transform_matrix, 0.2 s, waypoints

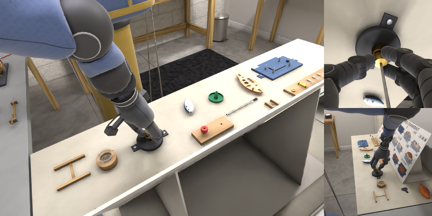R 548 -143 53, -17 26 -95, -97 -21 12, 8, tips 0 -15 176, 15 14 177, -15 17 177. Base. Camera 913 -293 484, -65 37 -66, 57 82 -10
matrix: 0.165 -0.971 -0.171 0.548 -0.944 -0.206 0.257 -0.143 -0.285 0.119 -0.951 0.053; gripper: 0.008; thumb: 0.000 -0.015 0.176; index: 0.015 0.014 0.177; middle: -0.015 0.017 0.177
base: 0.000 0.000 0.000

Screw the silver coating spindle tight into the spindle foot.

matrix: -0.265 -0.964 -0.037 0.544 -0.920 0.241 0.308 -0.145 -0.288 0.116 -0.951 0.054; gripper: 0.000; thumb: 0.000 0.007 0.165; index: 0.015 -0.001 0.170; middle: -0.015 0.001 0.171
base: 0.000 0.000 0.001
